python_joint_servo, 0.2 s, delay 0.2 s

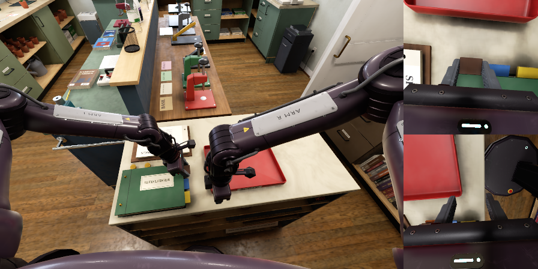R joints 104 12 -123 115 -58 1 87, 349 -31 82, 0 0 -100, -98 -21 0, 54. L joints 94 38 -126 104 -37 0 -106, 453 97 36, 7 -33 -94, -98 -20 0, 39. Torso joints 817. Base. Head 4 50. Camera 133 7 663, 63 5 -77, 7 -100 0
right.servo_j([1.821, 0.214, -2.144, 2.012, -1.004, 0.010, 1.523])
right.gripper.move(0.054)
left.servo_j([1.644, 0.670, -2.207, 1.819, -0.646, 0.007, -1.844])
left.gripper.move(0.039)
torso.move(0.817)
base.move(0.000, 0.000, 0.000)
head.move(0.074, 0.880)

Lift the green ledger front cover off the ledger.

right.servo_j([1.821, 0.214, -2.144, 2.014, -1.004, 0.009, 1.524])
left.servo_j([1.682, 0.691, -2.193, 1.856, -0.679, 0.018, -1.827])
left.gripper.move(0.026)
